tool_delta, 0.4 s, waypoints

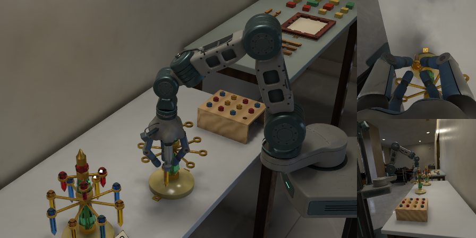R -19 976 1322, 0 100 -2, -14 2 99, 29, tips 0 -24 157, 24 0 157, 0 24 157, -24 0 157. Base. Camera 1142, 1 53 85, 100 -2 0

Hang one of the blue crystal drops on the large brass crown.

R514531365500500499502t500499500i500500500m500500500r500500500
